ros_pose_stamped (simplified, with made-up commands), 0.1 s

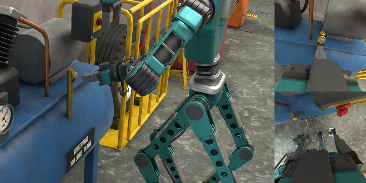R 402 78 965, 0 0 -100, 0 -100 0, 94. L 434 220 775, 93 2 -38, 2 -100 0, 0. Camera -254 1701 1487, 28 -87 -42, -94 -34 9
right_pose: {position: {x: 0.4020, y: 0.0776, z: 0.9650}, orientation: {x: -1.000, y: 0.000, z: 0.000, w: 0.000}}
right_gripper: {position: 0.0940}
left_pose: {position: {x: 0.4338, y: 0.2196, z: 0.7750}, orientation: {x: -0.830, y: -0.009, z: -0.558, w: 0.004}}
left_gripper: {position: 0.0000}

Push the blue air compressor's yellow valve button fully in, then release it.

right_pose: {position: {x: 0.4019, y: 0.0777, z: 0.9654}, orientation: {x: -1.000, y: 0.000, z: 0.000, w: 0.000}}
left_pose: {position: {x: 0.4517, y: 0.2185, z: 0.7736}, orientation: {x: -0.820, y: -0.008, z: -0.572, w: 0.006}}
left_gripper: {position: 0.0004}
